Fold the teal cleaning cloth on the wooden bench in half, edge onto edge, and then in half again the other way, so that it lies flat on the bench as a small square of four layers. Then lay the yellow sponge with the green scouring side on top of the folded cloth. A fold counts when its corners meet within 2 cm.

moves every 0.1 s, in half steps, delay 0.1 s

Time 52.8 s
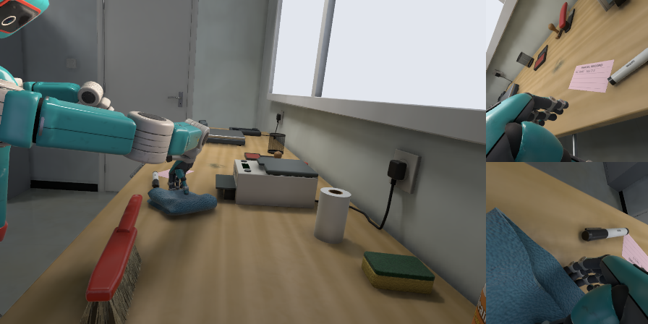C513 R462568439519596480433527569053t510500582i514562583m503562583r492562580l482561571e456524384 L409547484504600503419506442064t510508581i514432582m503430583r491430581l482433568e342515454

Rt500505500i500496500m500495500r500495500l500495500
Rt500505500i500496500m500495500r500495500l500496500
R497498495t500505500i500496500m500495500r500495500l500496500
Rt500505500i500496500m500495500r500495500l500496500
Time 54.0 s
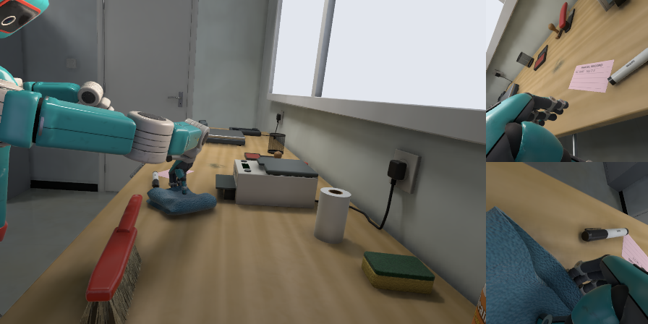C513 R462568439519596480433527569027t510506582i514544583m503542583r492543581l482541572e456524384 L409547484504600503419506442064t510508581i514432582m503430583r491430581l482433568e342515454

Ri500494500m500494500r500494500l500494500
Ri500493500m500494500r500494500l500494500
Ri500493499m500494499r500494500l501495500
Ri500493498m500494499r500494500
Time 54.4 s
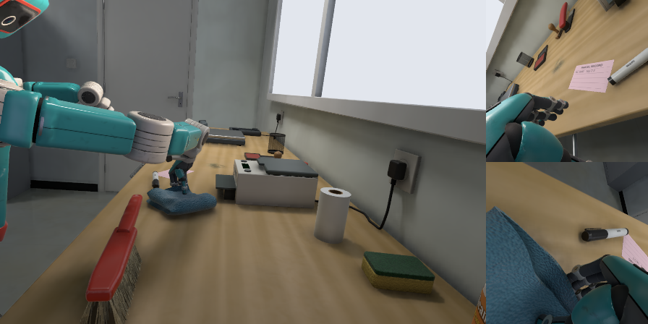C513 R462568439519596480433527569021t510506582i514537584m503536583r492536581l482534573e456524384 L409547484504600503419506442064t510508581i514432582m503430583r491430581l482433568e342515454

Ri500493498m500494499r500494499
Rt502523496i499491496m500496497
Rt504540485i497483490m501492494
Rt507547471i495479484m502488492r500499500
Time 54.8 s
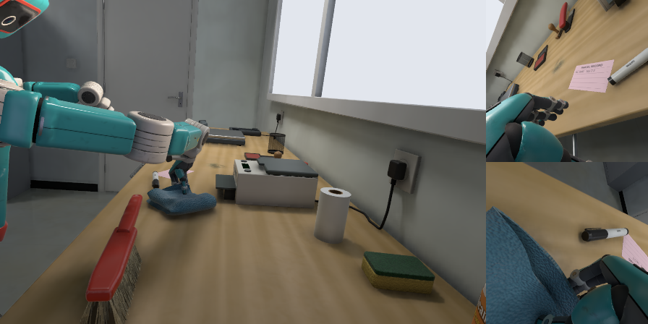C513 R462568439519596480433527569010t510508582i514528581m503529582r492529580l483531573e456524384 L409547484504600503419506442064t510508581i514432582m503430583r491430581l482433568e342515454

Rt507542471m502488493
Ri495480484
Rt507541470i495479483
hold
Rt507542469
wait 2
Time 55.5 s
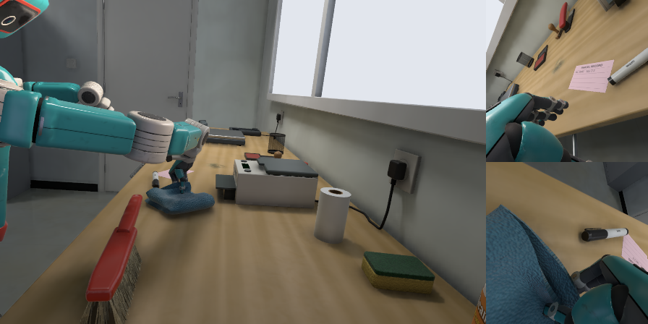C513 R462568439519596480433527569001t510516582i514527581m503527581r491528580l483531572e456524384 L409547484504600503419506442064t510508581i514432582m503430583r491430581l482433568e342515454

hold
R501490494
R505480493
R508482491
R508490491
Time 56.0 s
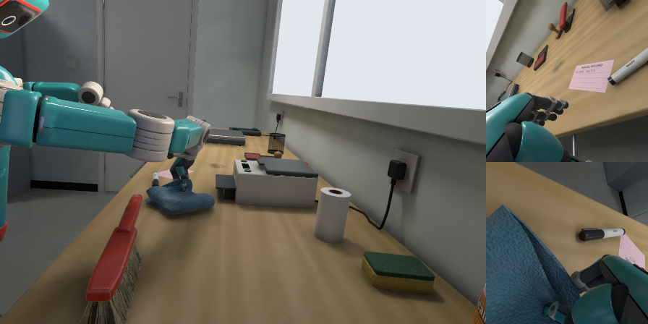C513 R463565438519596480433527569001t510516582i514527581m503527581r491529580l483531572e456523384 L409547484504600503419506442064t510508581i514432582m503430583r491430581l482433568e342515454

R503500494
R496506497
hold
R497502495
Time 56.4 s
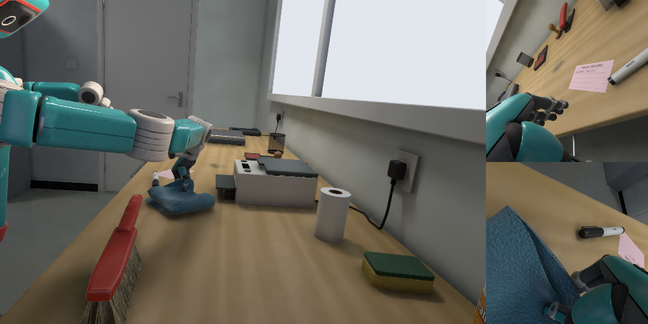C513 R464566438519596480433527569001t510516582i514527581m503527581r491529580l483531572e456523384 L409547484504600503419506442064t510508581i514432582m503430583r491430581l482433568e342515454

hold
hold
R496498497502500500500t507542471i495480484l499500500
R494498499504500503500t505535481i498488492m500497497r499506501l499503501
R492498499505500505500t501514497i500507501m499514502r499516502l497515501
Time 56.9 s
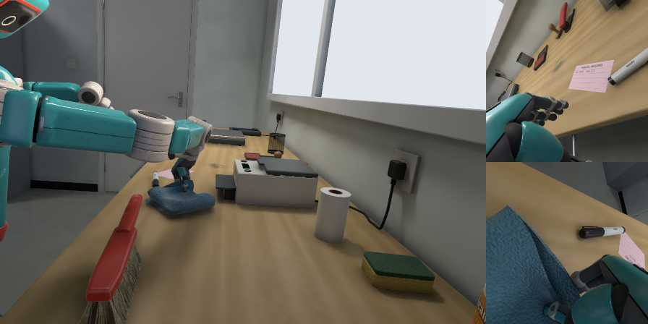C513 R464566439518596481433527569001t510516582i514528581m503527581r491529580l482531572e456523384 L409547484504600504419506442064t510508581i514432582m503430583r491430581l482433568e342515454

R492498500507500505500t500495500i501523502m499526502r500522500l499521500
R491498502509500508500t499490500i500521501m499521501r500518500l500517499
R489498502508500510500t499486501i499520499m500515499r501508499l501512498
R487498504510500510500t499492500i499508499m500505499r501505499l501507498
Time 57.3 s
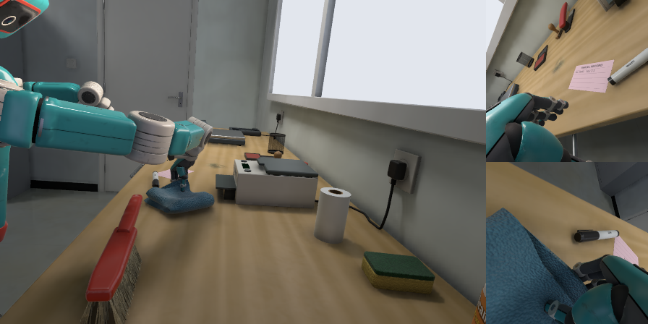C513 R463566440514598485432521570022t510515582i514546583m502548583r491548581l481547574e457524383 L409547484504600504419506442064t510508581i514432582m503430583r491430581l482433568e342515454

R487496506514500513500t500498500i500502500
R487492506514500513500l500504499
R485488505514500513500l499503499
R487476504510500510500l499503499
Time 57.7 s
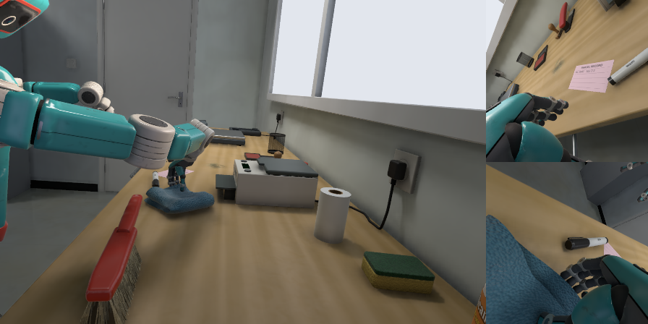C513 R460565442506600494431508572036t510508582i514553583m502553582r492553580l483552574e457526383 L409547484504600503419506442064t510508581i514432582m503430583r491430581l482433568e342515454

R491464502509500508500l499503499
R496454497507500505500l499503499e506476501
R500448492507500505500l499503499
R504452491505500505500
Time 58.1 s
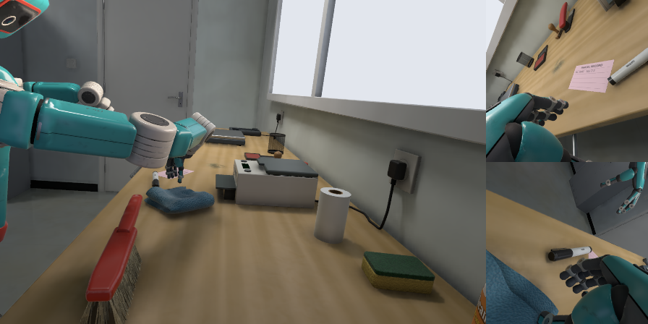C513 R458559444499600501430499572035t510508582i514553583m502553582r492553580l483552574e458524381 L409547484504600503419506442064t510508581i514432582m503430583r491430581l482433568e342515454

R504462491503500505500
R501478492
hold
hold
